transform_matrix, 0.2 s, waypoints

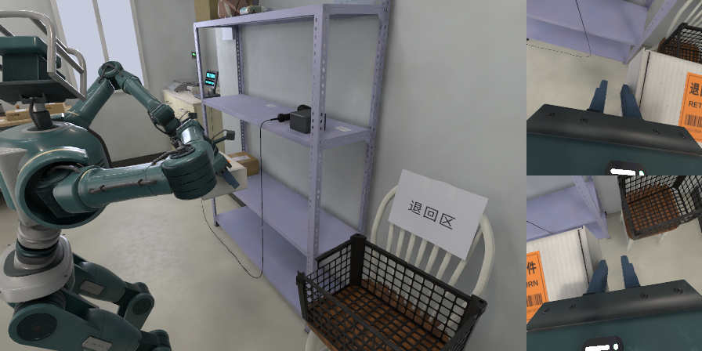R 476 -164 994, 54 -2 -84, -1 -100 1, 25. L 472 108 996, 54 1 -84, 0 -100 -1, 25. Base. Camera 101 -997 1406, 46 79 -40, 86 -51 -3
right matrix: 0.844 -0.015 0.536 0.476 -0.005 -1.000 -0.019 -0.164 0.537 0.013 -0.844 0.994; gripper: 0.025
left matrix: 0.844 0.004 0.537 0.472 -0.001 -1.000 0.010 0.108 0.537 -0.009 -0.844 0.996; gripper: 0.025
base: 0.000 0.000 0.000

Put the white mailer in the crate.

right matrix: 0.833 -0.162 0.529 0.450 -0.134 -0.987 -0.091 -0.151 0.537 0.005 -0.844 0.974; gripper: 0.030
left matrix: 0.827 -0.170 0.536 0.489 -0.142 -0.986 -0.092 0.103 0.544 0.000 -0.839 0.976; gripper: 0.030
